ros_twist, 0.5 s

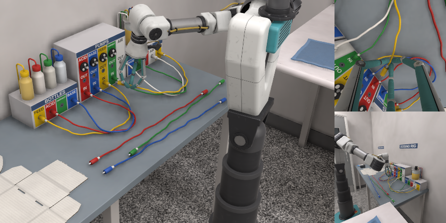R 541 -253 872, 20 -3 -98, -32 94 -10, 5, tips 0 -9 200, 8 5 200, -6 6 200. Base. Camera -275 1092 1795, 37 -75 -55, -89 -46 3

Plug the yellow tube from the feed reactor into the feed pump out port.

twist: {linear: {x: 0.075, y: -0.033, z: -0.007}, angular: {x: 0.13, y: -0.12, z: -0.65}}
gripper: {position: 0.000}
thumb: {thumb_x: 0.000, thumb_y: 0.000, thumb_z: 0.000}
index: {index_x: 0.000, index_y: 0.000, index_z: 0.000}
middle: {middle_x: 0.000, middle_y: 0.000, middle_z: 0.000}
cmd_vel: {linear: {x: 0.000, y: 0.000}, angular: {z: 0.000}}
